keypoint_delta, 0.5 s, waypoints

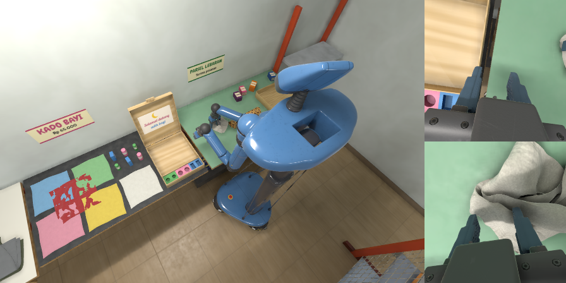R 89 1441 1101, 0 100 0, 84 0 54, 52. L -43 1301 888, -23 91 35, 84 0 54, 40. Base. Camera 2323, 4 84 54, 100 -5 0

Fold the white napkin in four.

R502514498500500501500499501 L500500500 B500500500
